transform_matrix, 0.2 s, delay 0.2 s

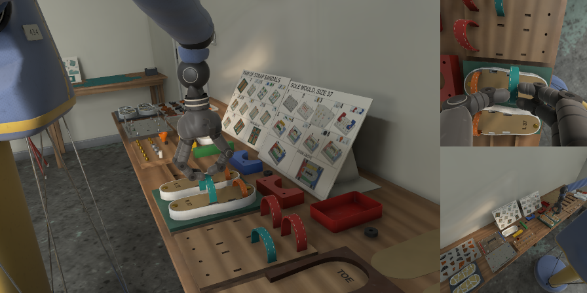R 573 -237 99, 0 -1 -100, -95 -30 0, 11, tips 0 -18 159, 15 16 161, -15 16 161. Base. Camera 589 -1138 474, 3 95 -32, 99 -6 -9
matrix: 0.300 -0.954 0.002 0.573 -0.954 -0.300 -0.005 -0.237 0.005 0.000 -1.000 0.099; gripper: 0.011; thumb: 0.000 -0.018 0.159; index: 0.015 0.016 0.161; middle: -0.015 0.016 0.161
base: 0.000 0.000 0.000

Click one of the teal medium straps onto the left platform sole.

matrix: 0.292 -0.956 0.003 0.584 -0.956 -0.292 0.004 -0.137 -0.003 -0.004 -1.000 0.099; gripper: 0.000; thumb: 0.000 -0.009 0.154; index: 0.015 0.008 0.157; middle: -0.015 0.008 0.157
base: 0.000 0.000 0.001
